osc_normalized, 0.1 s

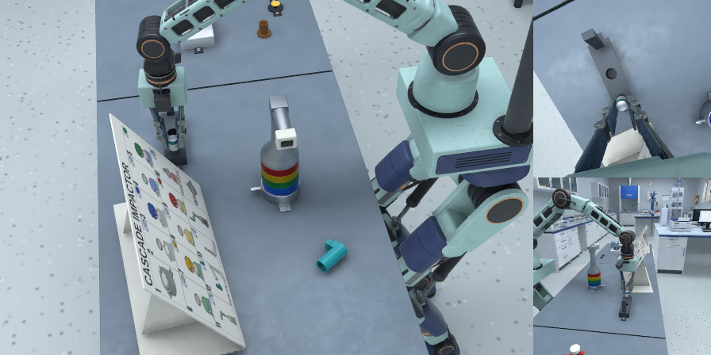R 621 -55 869, 0 -1 -100, -99 11 0, 22. Base. Camera 552 1170 2068, -7 -66 -74, -99 15 -3

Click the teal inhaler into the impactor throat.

[0.000, 0.000, 0.000, 0.000, 0.000, 0.000, 0.21, 0.000, 0.000, 0.000]
